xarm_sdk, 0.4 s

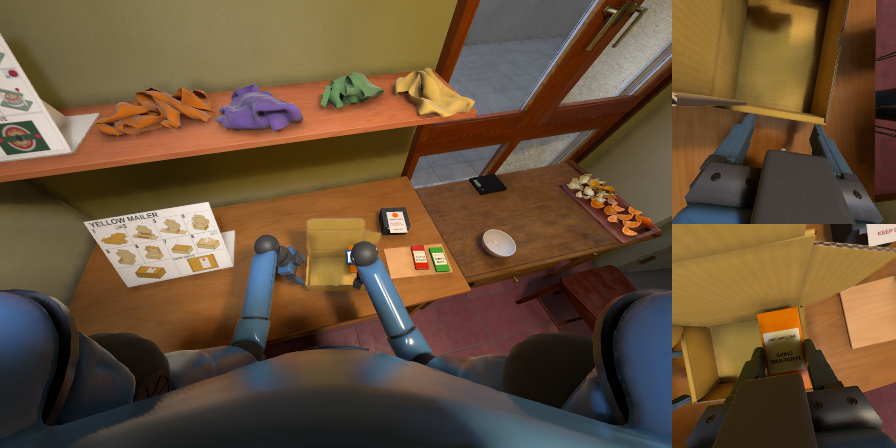R 468 -80 133, 38 0 -93, 4 -100 1, 55. L 439 134 80, 0 -38 -93, -100 0 0, 79. Base. Head 0 56. Camera 100 -1 913, 56 0 -83, 0 -100 0
right.set_servo_cartesian([467.6, -80.0, 133.2, 179.4, -22.1, 2.3])
right.set_gripper_position(501)
left.set_servo_cartesian([439.4, 134.3, 79.9, -179.7, -22.0, -90.2])
left.set_gripper_position(718)
base.move(0.0, 0.0, 0.0)
head.move(0.0, 56.0)

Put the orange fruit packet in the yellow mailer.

right.set_servo_cartesian([454.8, 20.9, 125.9, 180.0, -22.2, 0.0])
right.set_gripper_position(485)
left.set_servo_cartesian([439.4, 134.0, 77.0, -180.0, -22.0, -90.2])
left.set_gripper_position(719)
base.move(0.1, 0.1, 0.0)
head.move(0.1, 56.0)
